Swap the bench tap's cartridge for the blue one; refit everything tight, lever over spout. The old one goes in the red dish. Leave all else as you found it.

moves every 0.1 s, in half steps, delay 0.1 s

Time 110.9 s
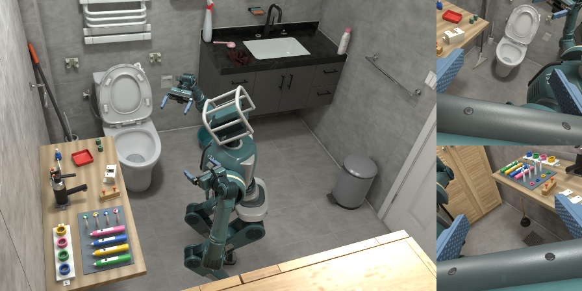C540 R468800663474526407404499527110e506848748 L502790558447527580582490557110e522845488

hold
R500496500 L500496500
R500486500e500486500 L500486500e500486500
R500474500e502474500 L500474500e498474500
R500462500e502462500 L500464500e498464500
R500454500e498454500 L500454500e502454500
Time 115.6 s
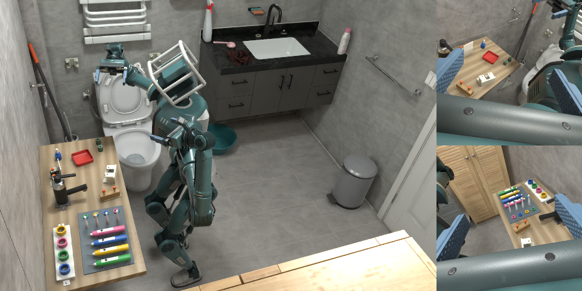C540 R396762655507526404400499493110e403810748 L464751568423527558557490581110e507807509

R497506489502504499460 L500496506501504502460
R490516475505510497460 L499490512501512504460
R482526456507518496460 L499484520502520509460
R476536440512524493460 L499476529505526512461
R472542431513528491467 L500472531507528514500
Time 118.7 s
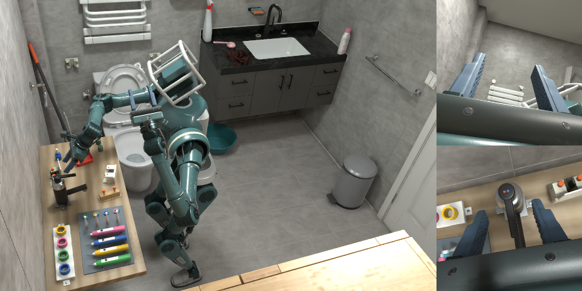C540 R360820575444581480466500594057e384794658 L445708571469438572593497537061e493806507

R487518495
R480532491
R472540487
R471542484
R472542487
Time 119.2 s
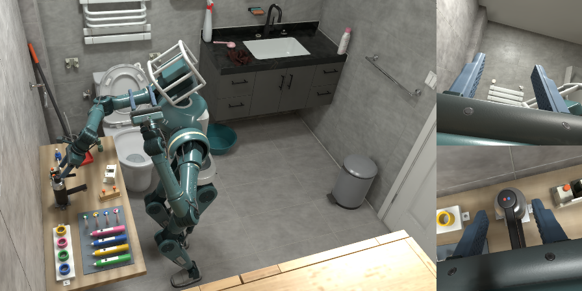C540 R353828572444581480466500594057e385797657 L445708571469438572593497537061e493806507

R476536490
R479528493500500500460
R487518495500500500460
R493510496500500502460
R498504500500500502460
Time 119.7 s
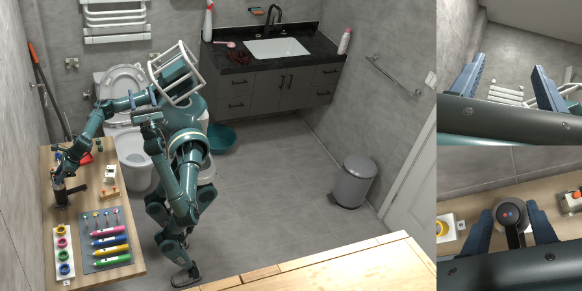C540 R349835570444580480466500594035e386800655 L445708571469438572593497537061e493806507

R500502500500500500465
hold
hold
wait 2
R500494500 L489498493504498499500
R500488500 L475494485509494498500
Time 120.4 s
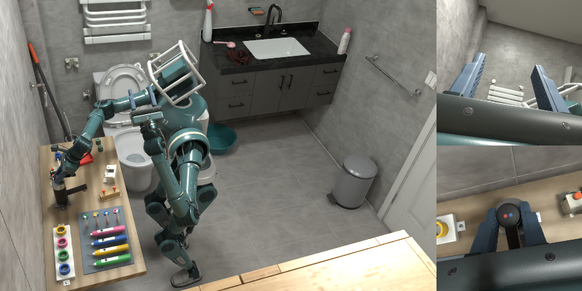C540 R349835570444580480466500594028e386800655 L444707570469437571593496537061e493807507

R500476502 L454492476517490496500
R501468504 L437494465524486494500
R500466516500498502500 L423500460525480490500
R500470531497496503500 L420506459522478487500
R502488550497494505500 L419514461518478484500
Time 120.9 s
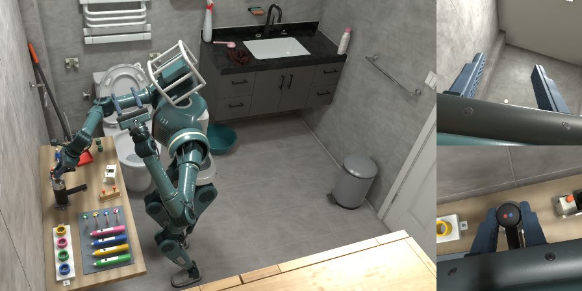C540 R349827573443579479465500594028e384797659 L427706561455428553586481548061e490807507

R504510567497494505500 L417524461517476482500
R504532573497494505500 L419532461513476481500
R504546573498492508500 L422540464512476478500
R503556569498492508500 L426546467508476475500
R504562565496492507500 L427554469506476475500
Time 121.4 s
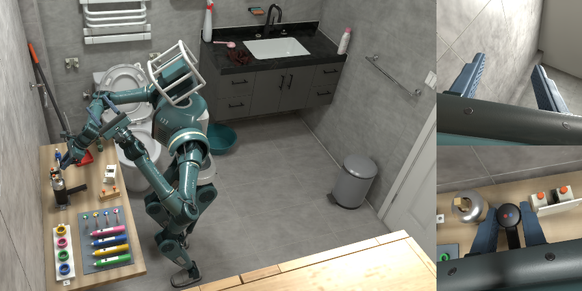C540 R350836592439574472458500591028e378805682 L405715551432434531567460562061e493800506

R504568557496492507500 L431560470505476472500
R502576548496492507500 L433564473501478471500
R501580537496492507500 L438568474499480471500
R501584527498492508500 L442576475498480468500
R502576515 L448578477496482468500
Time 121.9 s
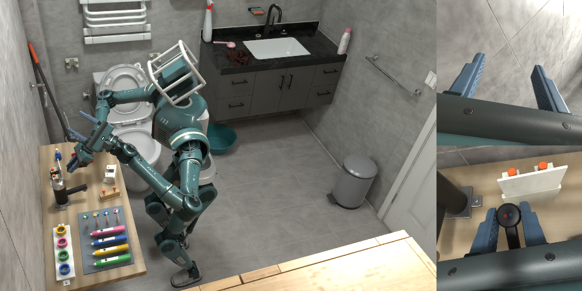C540 R350857605436569465452500588028e380817699 L387733543412454514540444573061e495793506

R502564507500498502500 L455578481493484469500
R500548502 L461578484493484469500
R500534502 L467570485495486472500
R500520500 L476552490495492478500
R500510500 L485536492498494485500
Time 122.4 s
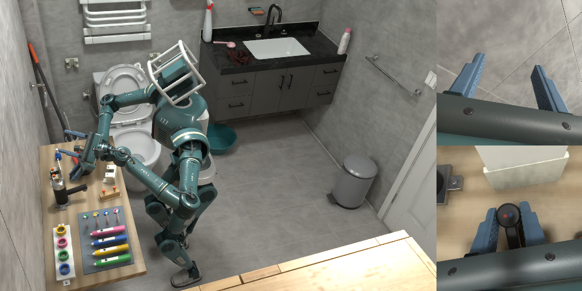C540 R350869606436568464451500587028e383823700 L376751539402478503516441579061e493790506

R502506500500500500500 L495516497
L498506500499500498500
hold
hold
R500504500 L495510497499498496500
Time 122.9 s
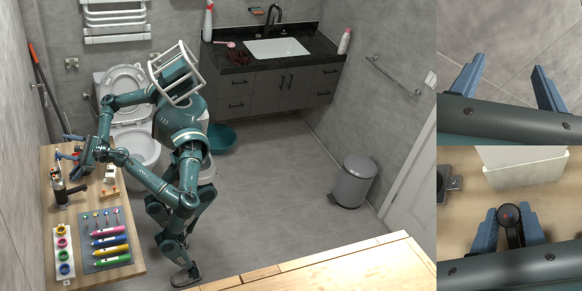C540 R351869606435567464451500587028e383823700 L376753538402481502513442580061e492790506

R500502500500500498528 L492526490498494491500
L488548483494490482500
L487566478492486475500
L489574479491486471500
R500498500 L491580479489488468500
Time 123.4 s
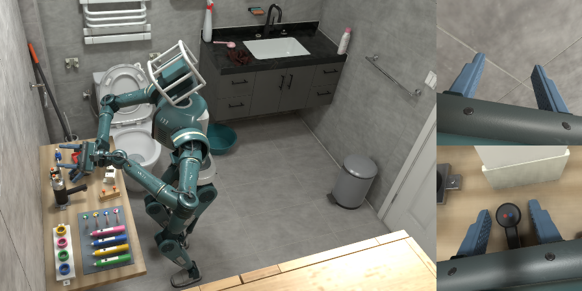C540 R351869606436568464451500587056e383823700 L372767534400499493495446584061e491790506

R505494503 L493582480489490468500
R511488507500500500522 L498580483489492468500
R522474512 L503580488488494466500
R533458515500498500500e492478515 L507578489488494466500
R537444507502494499500 L510578492490496467500
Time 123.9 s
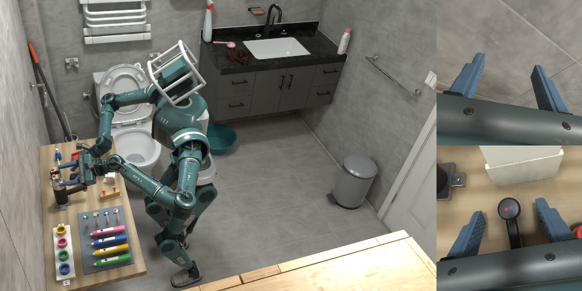C540 R355863608436568464450500587075e382821702 L372789529405528483473460588061e489791506

R533434494503492497500 L514578495490500467500
R523426473503490495500 L517574496490502467500
R515422456503488495500 L519572497490502465500e494494500
R506426444503486495500 L523570500490504467500e491492502
R501428438503486495500 L526568502492506467500
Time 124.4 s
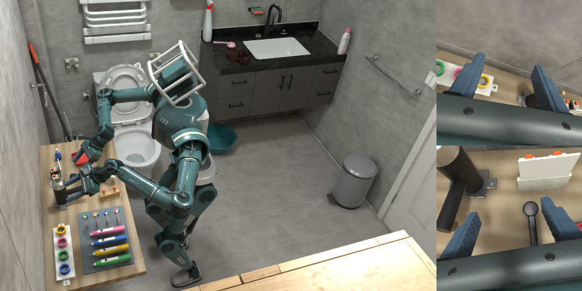C540 R361843600443572459441500581078e378810695 L376810528418554480464480591061e488790506

R495434431505486495500 L530566505492506467500
R489442427505486495500 L530562505492508467500
R483460428503488495500 L532560506494510467500
R478476433503488495500 L532552506495510470500
R480494450501490496500 L523538506495508478500
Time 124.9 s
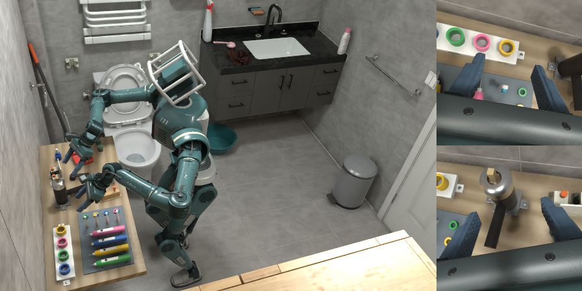C540 R358830580453576456432500573078e378802678 L384826529436575481468497595061e486791506

R485504467500494498500 L516524504498504485500
R491506485 L508512502
hold
hold
hold
R497508497
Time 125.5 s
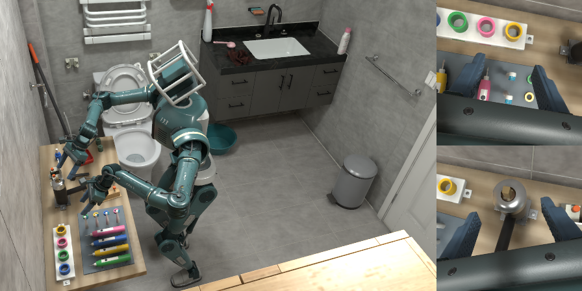C540 R356831576455577455430500571078e379802675 L386830530441579482470500595061e485791506

R492514492
R487520486
R482526483
R480530483
R482530483
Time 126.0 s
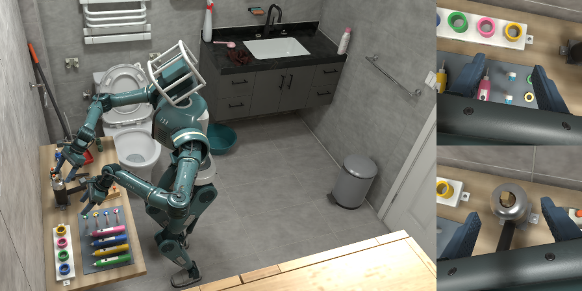C540 R352836573455577455430500571078e380804672 L386830530441579482470500595061e485791506

R485528486
R489522487500500502460
R492512492500500502460
R495506495500500500460
R499504498500500500460
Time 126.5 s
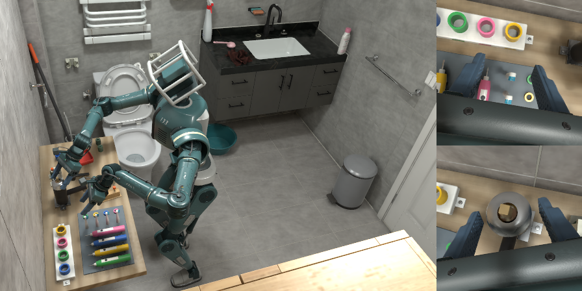C540 R349842570454577455430500571063e381806669 L386830530441579482470500595061e485791506

R500502500500500500460
R500502502500500500490
R500502502500500500490
R500502502500500500490
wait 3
R500496502
R500488502
R500474502
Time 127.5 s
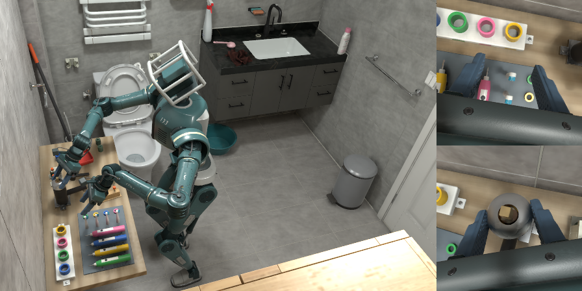C540 R349842569454577455430500571053e381806669 L386830530441579482470500595061e485791506

R500456502 L499498504
R500448502 L494498509501498496500
R497440503 L483498516504496493500
R496442517 L471494534507490487500
R491454535 L460490546511486482500
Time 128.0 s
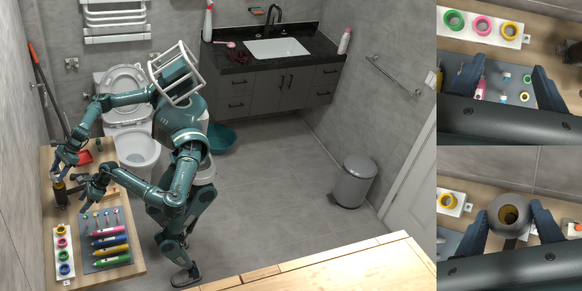C540 R349827571454577455430500571053e380799670 L383829534446582482466498594061e477790508

R485472560 L451486554512484478500
R480490580 L450484558512482478500e400470539
R478504589 L449484562512482476500
R479512594 L447482563514482477500
R479516594500502498500e499506595 L445486564514480477500
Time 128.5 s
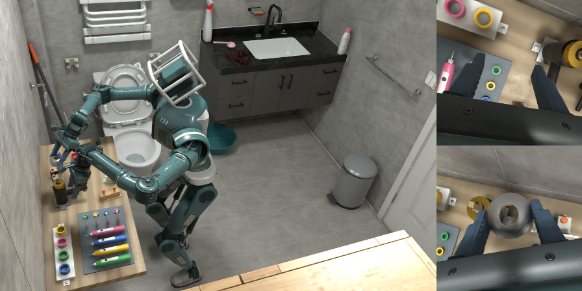C540 R343825592454576455430500571053e377800690 L369825550468594486451496587061e450784519

R479518594 L445488562512480476500
R478522596 L447492563512482476500
R478526597 L449500562514484479500
R476526595 L455514555513484481500
R479530592 L462524546511484480500
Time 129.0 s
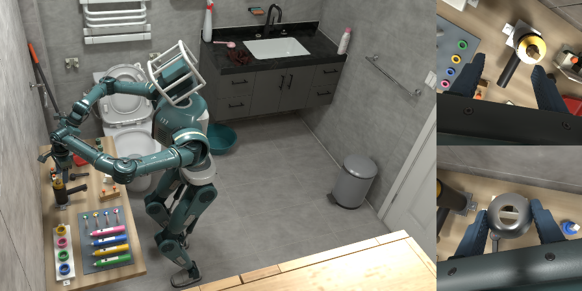C540 R337831619454577455430500572053e381803715 L355824567492600496436498577061e428783541

R479532592 L474526531508488485500
R479536594 L485524517506492491500
R479542592 L495512505503494497500
R479546590
R480554586 L500500500
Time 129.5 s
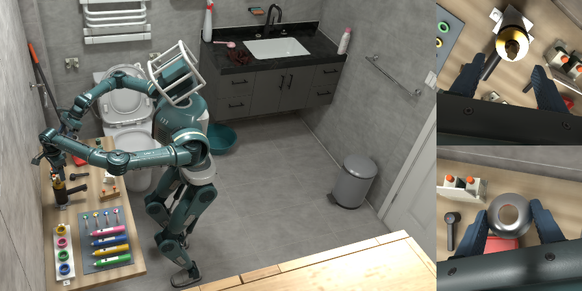C540 R332841644454576455430500572053e391806736 L351829572500600500431500572061e422785551

R482560578502502500500
R486568563e529504534
R488574548
R492572531
R497566514
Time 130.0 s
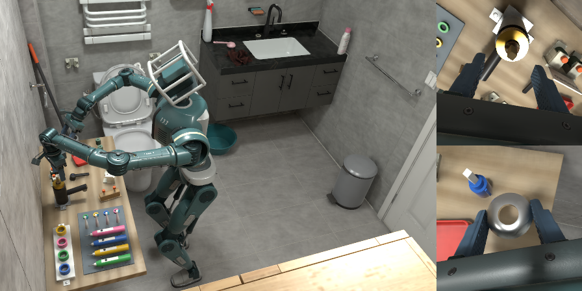C540 R328860660453577456431500572053e398809744 L351829572500600500431500572061e422785551

R501552504
R500536500
R500520500
R500512500
hold
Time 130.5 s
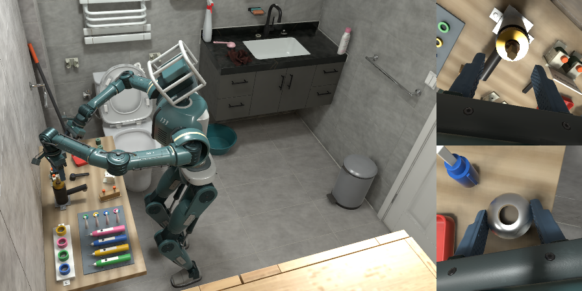C540 R328868660453576456431499572053e399812743 L351829572500600500431500572061e422785551

hold
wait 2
R500506500 L495510497
R500502500500500498525 L491520494
L489532493
R498500500 L491540494
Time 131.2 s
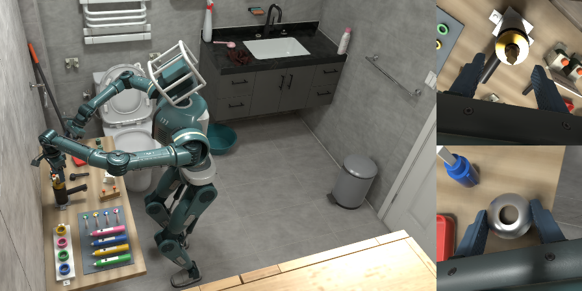C540 R328868660454577456431500572060e398812743 L350832571500600500431500572061e421787552

L495542497
R500496500 L499538498
R503494503 L500526500e500504498
R508486508 L500514500500500500460
R517472515 L500504500500502500460
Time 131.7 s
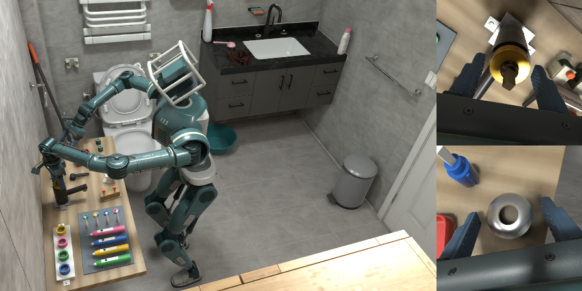C540 R328868660454577456431500572078e399812743 L349841570500600500431500572061e421791552

R524458518 L502502500500502500460
R530446514 L500500500500500500460
R532438502e514468520 L500500500500498500490
R533434482500498498500 L500500500500500500490
R532434463 L500500500500500500490
